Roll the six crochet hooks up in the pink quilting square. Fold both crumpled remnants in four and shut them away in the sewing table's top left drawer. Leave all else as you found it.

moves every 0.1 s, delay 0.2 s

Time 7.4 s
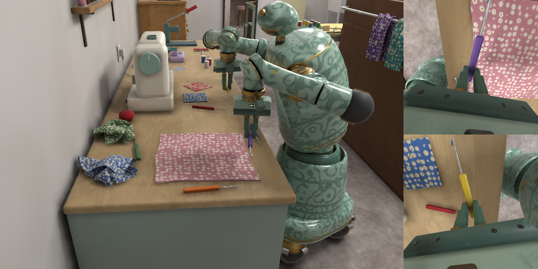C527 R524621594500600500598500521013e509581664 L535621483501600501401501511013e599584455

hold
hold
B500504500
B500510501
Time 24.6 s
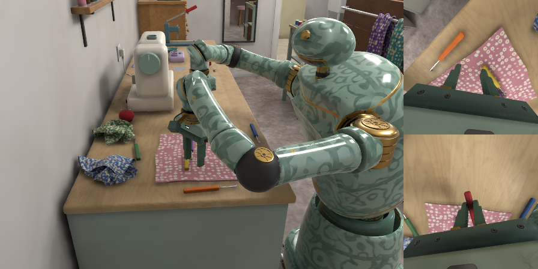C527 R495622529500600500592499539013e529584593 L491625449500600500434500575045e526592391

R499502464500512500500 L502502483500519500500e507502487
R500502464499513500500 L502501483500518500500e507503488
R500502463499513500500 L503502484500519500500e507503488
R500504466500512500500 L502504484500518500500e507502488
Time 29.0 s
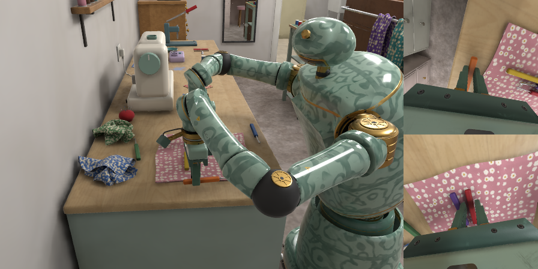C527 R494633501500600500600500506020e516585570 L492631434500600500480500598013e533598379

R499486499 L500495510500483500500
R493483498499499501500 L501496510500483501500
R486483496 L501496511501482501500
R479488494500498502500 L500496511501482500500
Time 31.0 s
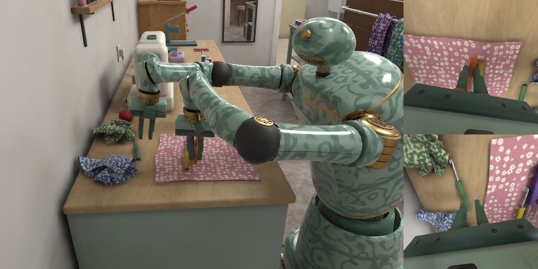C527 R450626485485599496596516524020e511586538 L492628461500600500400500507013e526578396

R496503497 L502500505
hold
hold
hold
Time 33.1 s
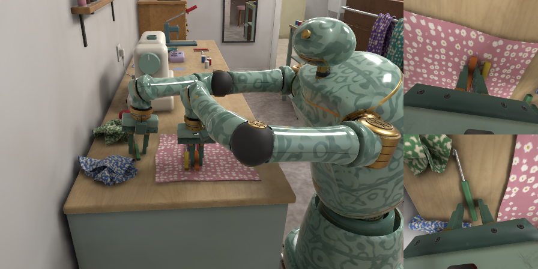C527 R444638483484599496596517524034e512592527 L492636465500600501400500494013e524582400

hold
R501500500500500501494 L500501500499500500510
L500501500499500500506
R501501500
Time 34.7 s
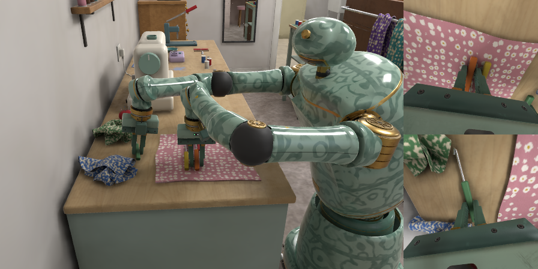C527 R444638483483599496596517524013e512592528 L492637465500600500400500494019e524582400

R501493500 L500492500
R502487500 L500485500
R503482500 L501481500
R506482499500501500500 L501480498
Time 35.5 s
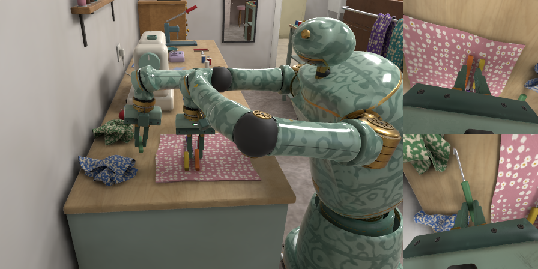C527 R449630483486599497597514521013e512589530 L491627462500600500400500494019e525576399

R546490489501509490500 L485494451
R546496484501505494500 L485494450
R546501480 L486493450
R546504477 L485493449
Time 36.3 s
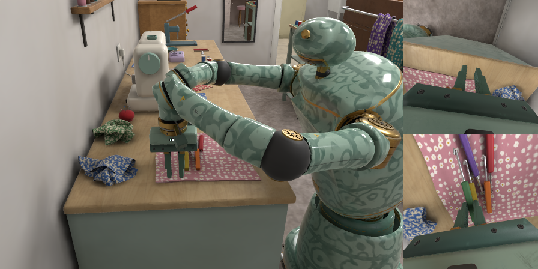C527 R485627470499600500600501506013e512585538 L479619422500600500400500494019e535577379

hold
hold
hold
hold
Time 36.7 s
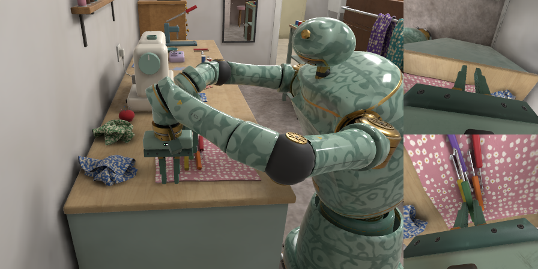C527 R490627468500600500600500506013e512584537 L477619417500600500400500494019e536577377

R502511500
R503520499
R503519499
R501510500
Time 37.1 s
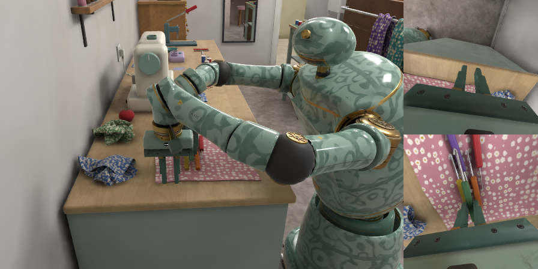C527 R490629468500600500600500506013e512585537 L478619416500600500400500494019e536577377

R501504501
hold
hold
hold
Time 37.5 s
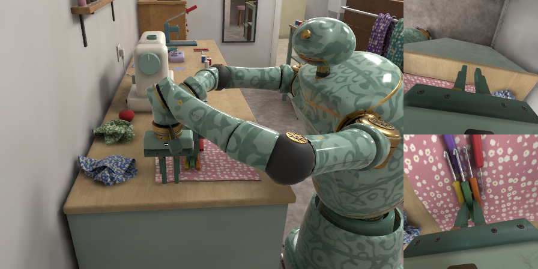C527 R490634468500600500600500506013e511589537 L478619417500600500400500494019e536577377

R501499500500500500517
hold
hold
hold
hold
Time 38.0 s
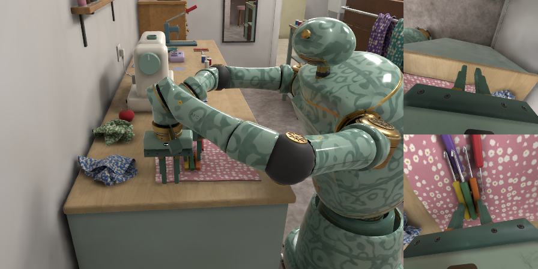C527 R490634468500600500600500506030e511589537 L478619417500600500400500494019e536577377

hold
R501488500500500500504
R503477502
R512475512503500499500
R523481523507501498500
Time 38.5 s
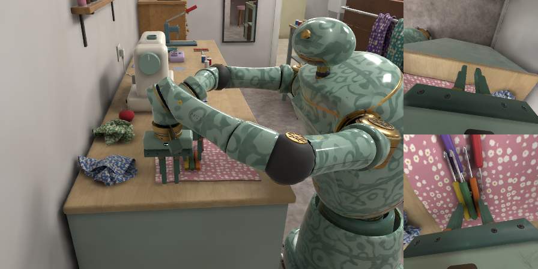C527 R490633468500600500600500506034e511588537 L477619417500600500400500494019e536577377

R531489532510501498500
R536493538512500497500
R539496540512500496500
R540496540512501496500
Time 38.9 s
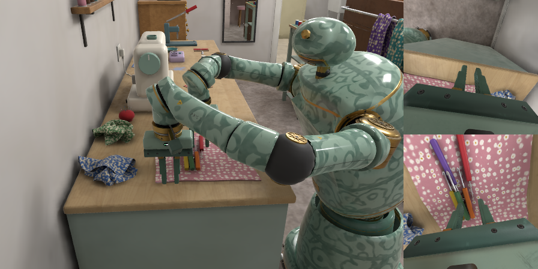C527 R498625476501600508600498505034e512578543 L477619417500600500400500494019e536577377

R540497540513501497500
R539497540513500497500
R540500537510500497500 L501499500
R541504535507501497500
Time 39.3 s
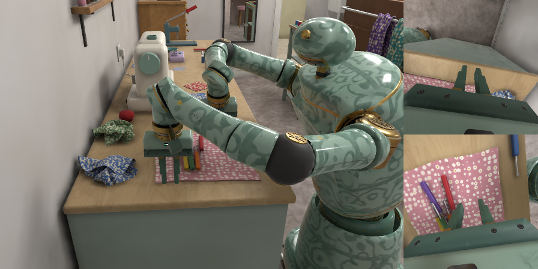C527 R512624490505597522600494504034e516568552 L477619417500600500400500494019e536577377

R543508532
R543511529e504502522
R543512528e503506519
R540512526e502507516
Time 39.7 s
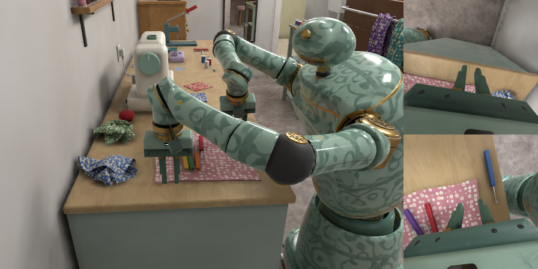C527 R530626507507594534600491503034e519563560 L478619417500600500400500494019e536577377

R527507517e502503509
R511503507
hold
hold
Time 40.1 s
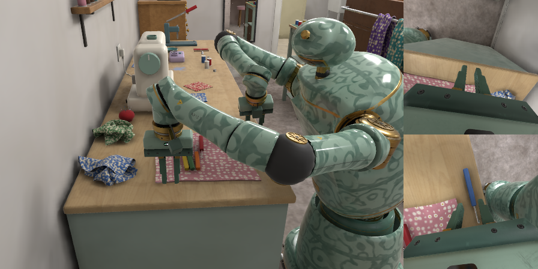C527 R545630517507594534600491503034e520565567 L478618417500600500400500494019e536577377

hold
hold
hold
hold
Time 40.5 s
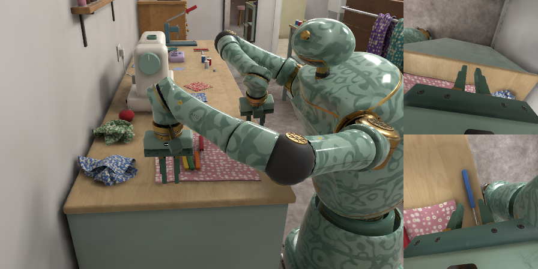C527 R545630517508594534600490502034e520565567 L478619417500600500400500494019e536578377

hold
hold
hold
hold
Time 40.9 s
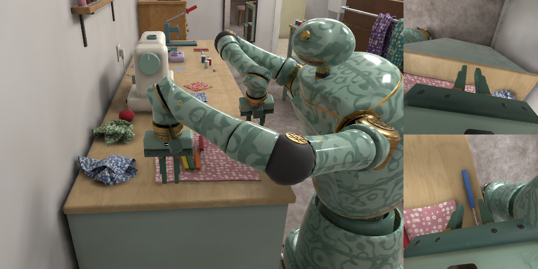C527 R545630517508593535599490502034e520565567 L478619417500600500400500494019e536578377

hold
hold
hold
hold
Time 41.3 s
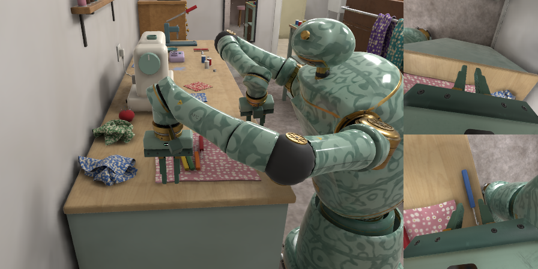C527 R545630517508593534599490502034e520565567 L478619417500600500400500494019e536578377

hold
hold
hold
hold
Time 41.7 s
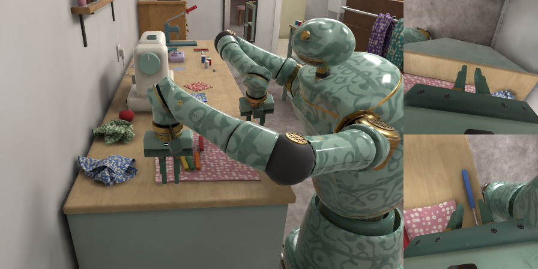C527 R545630517508593534599490502034e520565567 L478619417500600500400500494019e536578377

hold
hold
hold
hold
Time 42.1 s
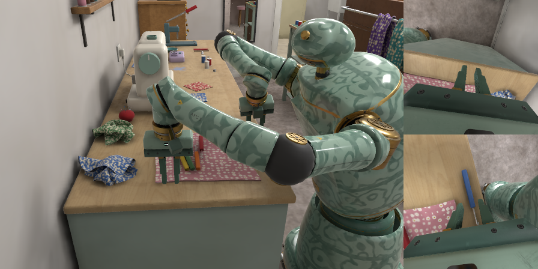C527 R545630517508593534599490502034e520565567 L478619417500600500400500494019e536578377

hold
hold
hold
hold
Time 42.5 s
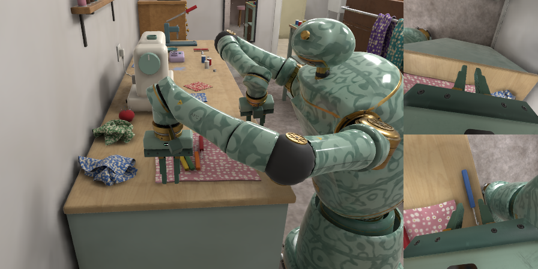C527 R545630517508593534599490502034e520565567 L478619417500600500400500494019e536578377

hold
hold
hold
hold
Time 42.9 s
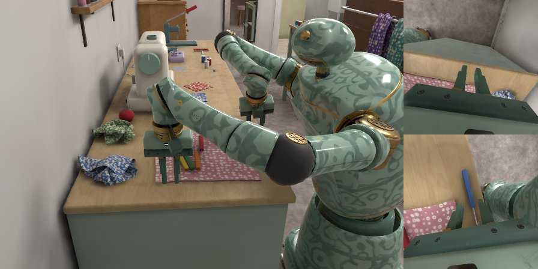C527 R545630517508593534599490502034e520565567 L478619417500600500400500494019e536578377

hold
hold
hold
hold
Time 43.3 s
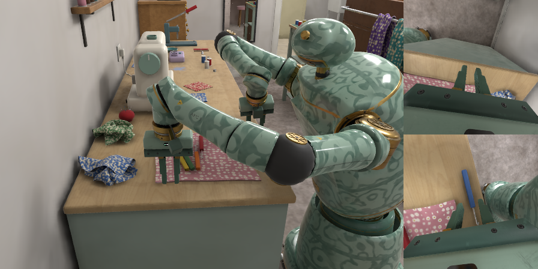C527 R545630517508593534599490502034e520565567 L478619417500600500400500494019e536578377

hold
hold
hold
hold
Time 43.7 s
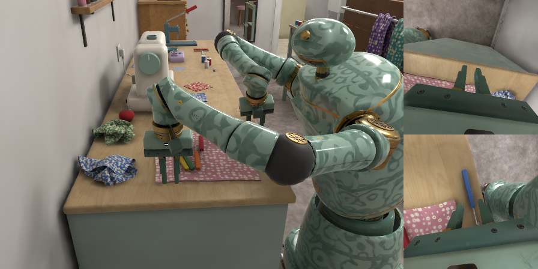C527 R545630517508593534599490502034e520565567 L478619417500600500400500494019e536578377

hold
hold
hold
hold
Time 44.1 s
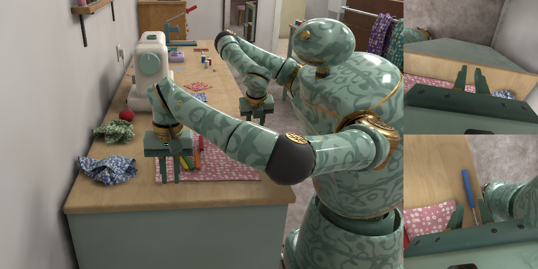C527 R545630517508593534599490502034e520565567 L478619417500600500400500494019e536578377

hold
hold
hold
hold
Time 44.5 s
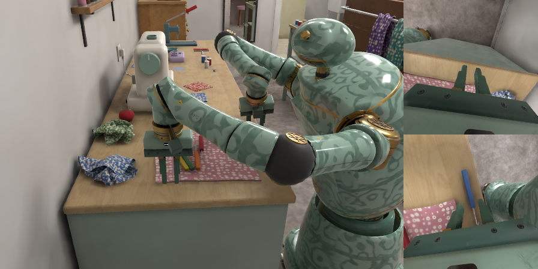C527 R545630517508593534599490502034e520565567 L478619417500600500400500494019e536578377

hold
hold
hold
hold
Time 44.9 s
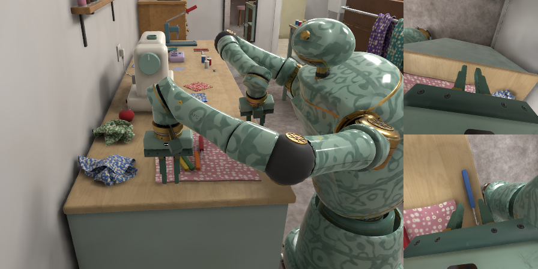C527 R545630517508593534599490502034e520565567 L478619417500600500400500494019e536578377

hold
R501502501 L504502519500500500540
R501505502 L507504538500500500540
R501506503 L509505548500500500540
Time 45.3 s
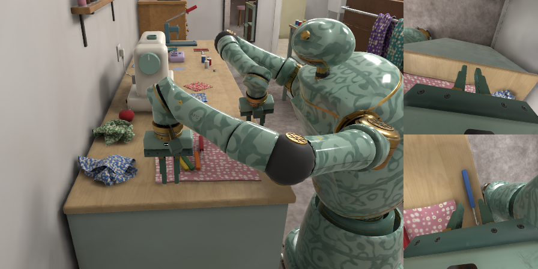C527 R545630517508593534599490502034e520565567 L478619417500600500400500494019e536578377

R502506503 L509505547500500500540
R502506502 L509505546500500500540
R502506503 L509505547501500500540
R501505503 L509505546501500501540
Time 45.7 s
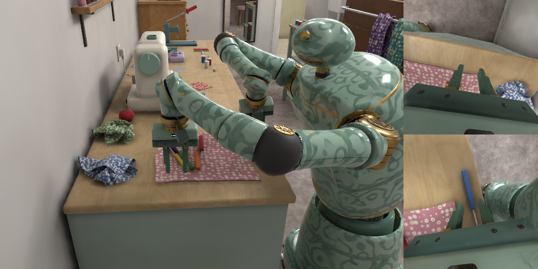C527 R545632518508594534599490502034e520567567 L480621431500600500400500494034e531576384

R501505502 L509506546500500500540
R501505502 L508511545500500500518
R501504502 L506517541
R501503501 L504524530
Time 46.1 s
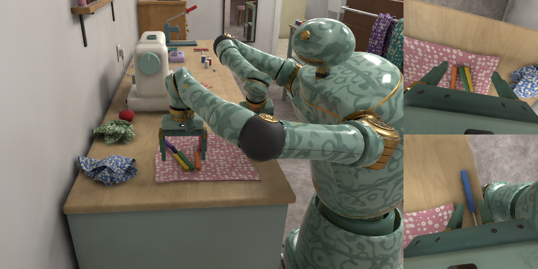C527 R546635519508593535599490502034e519569568 L484623453500600500400500494101e526576396

R501503501 L502526519
R501503502 L501522509
R501503502 L501515503
L501507500
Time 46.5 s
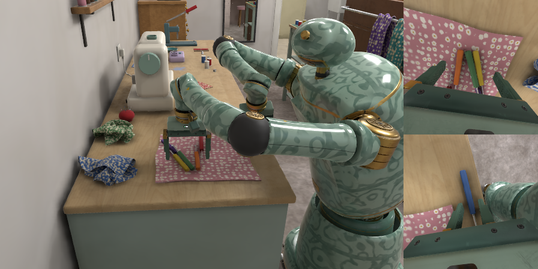C527 R546637520508594534599490502034e519570568 L485633466500600499400500494110e522580405

hold
hold
hold
hold
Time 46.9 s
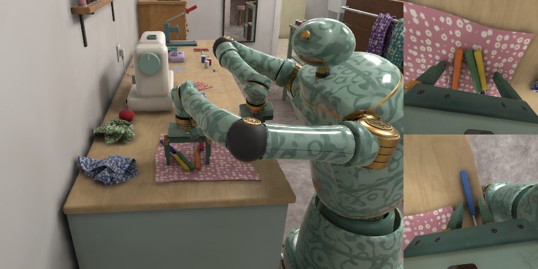C527 R546637520508594534600491502034e519571569 L485637467500600500400500494110e522583406

R501501500500500500497 L502499500500500500497
R501501500500500500496 L504499500
R501501500500500499497 L505499500
L504499500500500500497
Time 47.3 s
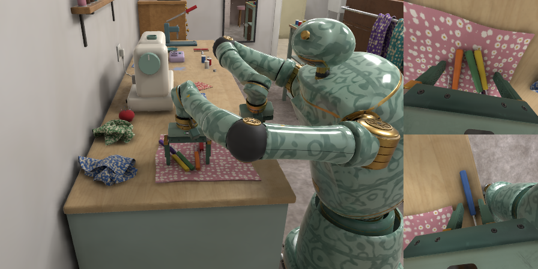C527 R546638520508594534600491502031e519571569 L485637467500600500400500494110e522583405

R501501500500500499497 L504499500
L504499500500500500497
R501501500500500500497 L505499500
L505500500500500500497
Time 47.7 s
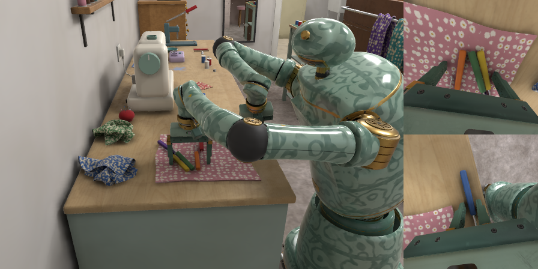C527 R546638520508594534600490502025e519571569 L487637467500600500400500494104e522583405

R501502500500500500497 L504500500
L504499500500500500497
R501502501500500499497 L504499500
L504499500500500500497
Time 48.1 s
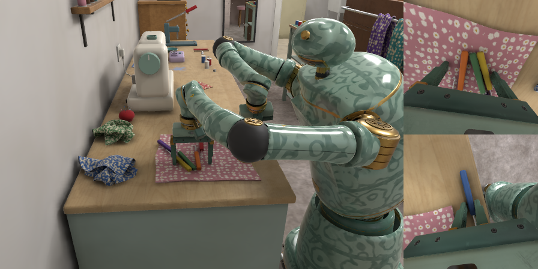C527 R546638520508594534600491502019e519571569 L489637467500600500400500494098e522582404

R501502501500500500497 L503500500
L502500500500500500497
R502501501500500499497
L500499500500500500497
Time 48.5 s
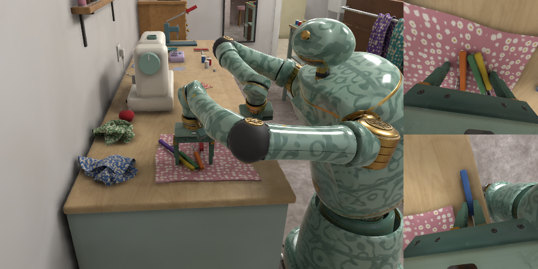C527 R546638520508594534600491502014e519571569 L490637467500600500400500494092e523582403

hold
R502501501501500500496 L501499500500500500497
R502501501501500500508 L501499500
R502501501500500499500 L501499500500500500497
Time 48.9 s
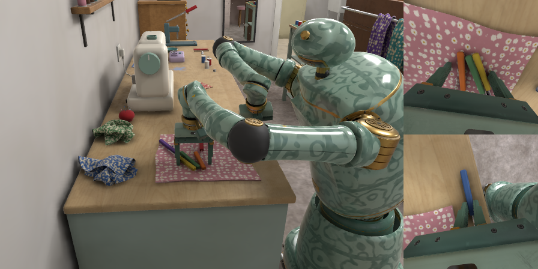C527 R546638520508594534600491502014e519571569 L490637467500600500400500494086e523582403

hold
L500499500500500500497
hold
L501499500500500500497
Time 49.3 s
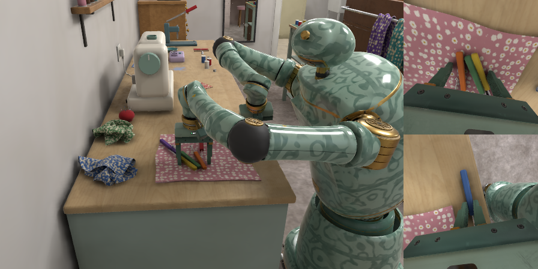C527 R546638520508594534600491503014e519571569 L490637467500600500400500494080e523582403

hold
L501499501500500500497
hold
L500500500500500500497
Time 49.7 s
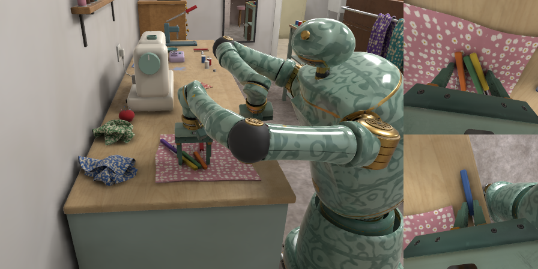C527 R546638520508594534600491503014e519571569 L490637467500600500400500494074e523582403

hold
L500499500500500500497
hold
L501499500500500501497
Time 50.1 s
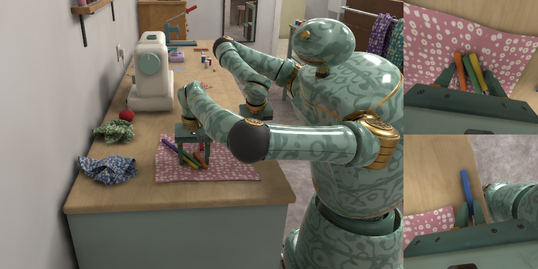C527 R546638520508594534600491503014e519571569 L490637467500600500400500494068e523582403

hold
L501499500500500500497
hold
L501500501500500500497
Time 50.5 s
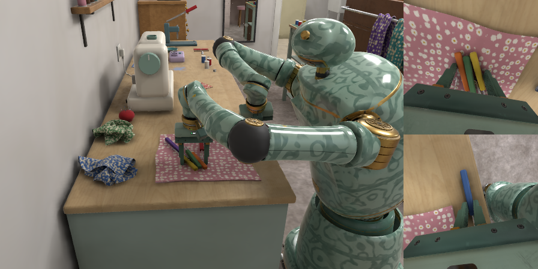C527 R546638520508594534600491503014e519571569 L490637467500600500400500494062e523582403

hold
L501499500500500500497
hold
L500499500500500500497
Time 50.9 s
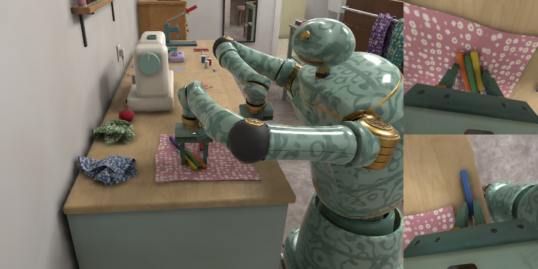C527 R546638520508594534600491503014e519571569 L490637467500600500400500494056e523582403

hold
L501500500500500500497
hold
L501499500500500500497
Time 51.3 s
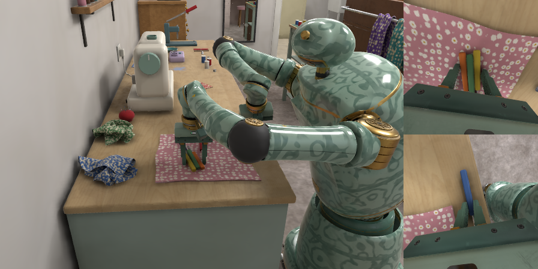C527 R546638520508594534600491503014e519571569 L490637467500600500400500494050e523582403

hold
L500499501500500500497
hold
hold
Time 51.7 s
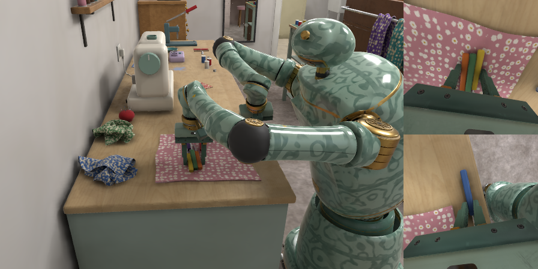C527 R546638520508594534600491503014e519571569 L490637467500600500400500494044e523582403

hold
R502498500501500499505
R501494500
R500491499500500500500
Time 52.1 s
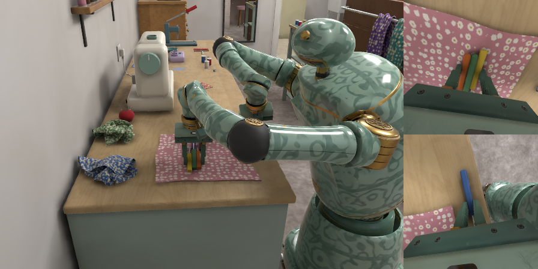C527 R546638520508594534600491503014e519571569 L490637467500600500400500494042e523582403

R500490499
R500490499
R500490499
R500489499
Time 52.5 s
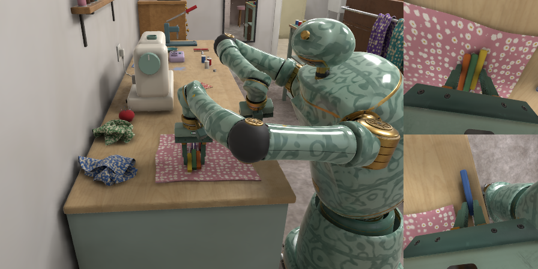C527 R546634520508593534599490502013e520568569 L490637467500600500400500494042e523582403

R500490499
hold
R500498500
hold
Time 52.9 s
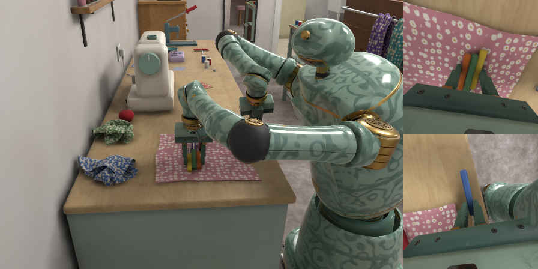C527 R546630519508593535600490503013e521565569 L490637467500600500400500494042e523582403

hold
R482495503500499502500 L501499500500500500514
R462490507500499504500e506503517
R453487509500499505500 Le500504500
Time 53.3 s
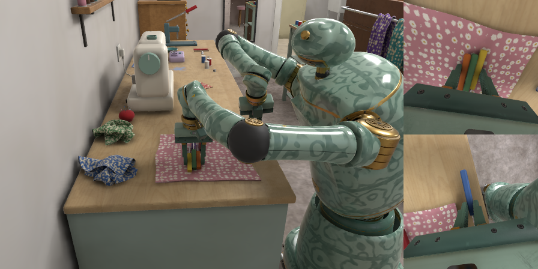C527 R545630520508593535600490503013e521565569 L490637467500600500400500494042e523582403

R453488509500498505500
R453489508500498505500
R452490508500499505500
R452493507500499504500
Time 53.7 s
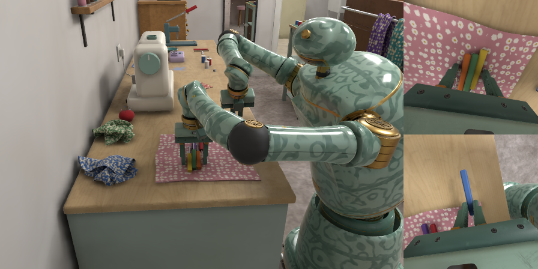C527 R528626522503594534600495504013e524566576 L490637467500600500400500494056e523583403

R452496506
R451498505
R451499505e494505492
R451500504e492507489
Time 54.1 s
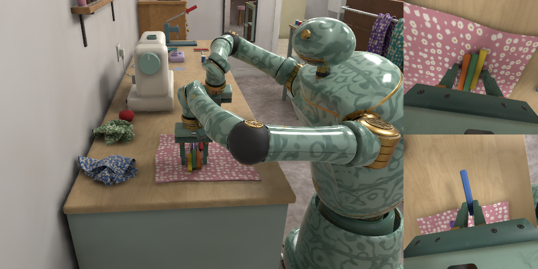C527 R506623525499594534600499505013e524568578 L490637467500600500400500494056e523583403

R455499504e491511489
R472499503
R489499501
hold
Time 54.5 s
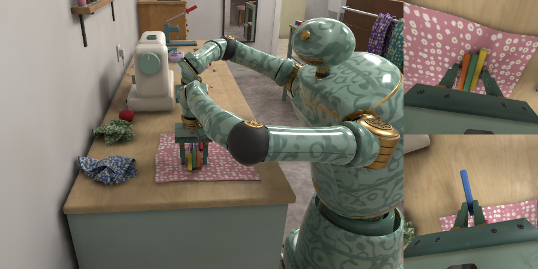C527 R487623527499594534600499505013e521571574 L490637467500600500400500494056e523583403

hold
R500500498 L500493500
R500499495 L501486500
R499499493 L500483499
